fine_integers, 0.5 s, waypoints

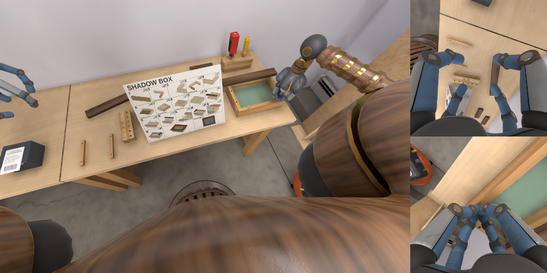R 503 -532 91, 1 0 -100, 100 1 1, 0, tips 0 -9 178, 7 0 176, -1 9 179, -8 0 178. L 594 531 304, 0 0 -100, 46 89 0, 88, tips 0 54 179, 53 0 179, 0 -54 179, -54 0 179. Base. Camera 91 -13 744, 41 -11 -91, -26 -97 0
50322,-53168,9104,22037,22323,65,0,0,-862,17801,659,12,17632,-76,875,17871,-775,-21,17764,59420,53128,30354,7354,30505,0,8795,0,5388,17928,5346,2,17861,20,-5367,17904,-5352,5,17883,0,0,0

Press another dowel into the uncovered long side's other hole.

50302,-53021,6931,22078,22378,82,0,0,-387,17535,282,29,17484,24,34,17417,-11,18,17331,59498,53063,30384,7356,30518,21,8839,0,5387,17933,5330,7,17854,14,-5362,17910,-5346,-3,17889,-3,-2,-3
